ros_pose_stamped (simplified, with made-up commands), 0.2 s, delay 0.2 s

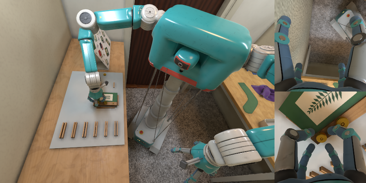R 400 -378 60, 0 0 -100, 81 59 0, 34, tips 0 -24 123, 28 0 124, 0 24 123, -25 0 123. L 518 180 298, 0 0 -100, 0 -100 0, 126, tips 0 73 123, 73 0 123, 0 -73 123, -73 0 123. Base. Camera 714 -18 793, -57 -20 -79, -48 87 13
right_pose: {position: {x: 0.4003, y: -0.3783, z: 0.0603}, orientation: {x: 0.455, y: 0.891, z: -0.001, w: 0.003}}
right_gripper: {position: 0.0337}
right_thumb: {thumb_x: 0.0000, thumb_y: -0.0236, thumb_z: 0.1230}
right_index: {index_x: 0.0278, index_y: 0.0000, index_z: 0.1238}
right_middle: {middle_x: 0.0000, middle_y: 0.0235, middle_z: 0.1227}
right_ring: {ring_x: -0.0252, ring_y: 0.0000, ring_z: 0.1234}
left_pose: {position: {x: 0.5185, y: 0.1796, z: 0.2980}, orientation: {x: 1.000, y: 0.001, z: -0.001, w: 0.000}}
left_gripper: {position: 0.1261}
left_thumb: {thumb_x: 0.0000, thumb_y: 0.0727, thumb_z: 0.1231}
left_index: {index_x: 0.0728, index_y: 0.0000, index_z: 0.1231}
left_middle: {middle_x: 0.0000, middle_y: -0.0728, middle_z: 0.1231}
left_ring: {ring_x: -0.0728, ring_y: 0.0000, ring_z: 0.1231}
base: {forward: 0.0000, left: 0.0000, turn_left: 0.000}

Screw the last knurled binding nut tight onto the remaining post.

right_pose: {position: {x: 0.3515, y: -0.4060, z: 0.0851}, orientation: {x: 0.518, y: 0.855, z: -0.001, w: 0.003}}
right_gripper: {position: 0.0338}
right_thumb: {thumb_x: 0.0000, thumb_y: -0.0241, thumb_z: 0.1232}
right_index: {index_x: 0.0243, index_y: 0.0000, index_z: 0.1227}
right_middle: {middle_x: 0.0000, middle_y: 0.0241, middle_z: 0.1228}
right_ring: {ring_x: -0.0247, ring_y: 0.0000, ring_z: 0.1234}
left_pose: {position: {x: 0.5181, y: 0.1795, z: 0.2982}, orientation: {x: 1.000, y: 0.001, z: 0.000, w: 0.000}}
base: {forward: 0.0001, left: 0.0000, turn_left: 0.000}
